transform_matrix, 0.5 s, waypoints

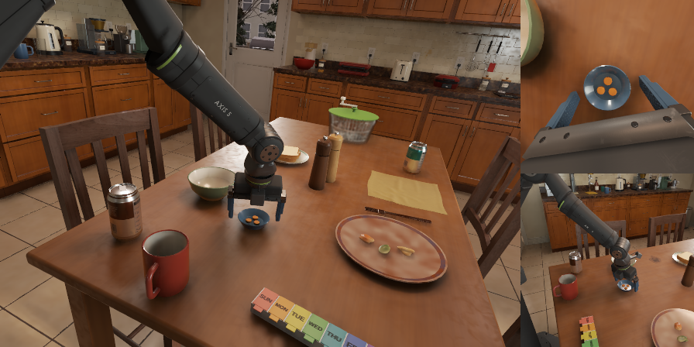R 237 -608 30, 26 -9 -96, -34 -94 0, 110. Camera -379 -348 451, 84 -36 -41, -35 -93 9
matrix: 0.904 -0.341 0.258 0.237 -0.328 -0.940 -0.094 -0.608 0.274 0.000 -0.962 0.030; gripper: 0.110

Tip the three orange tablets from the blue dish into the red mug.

matrix: 0.904 -0.342 0.258 0.237 -0.328 -0.940 -0.095 -0.608 0.275 0.001 -0.961 0.028; gripper: 0.070
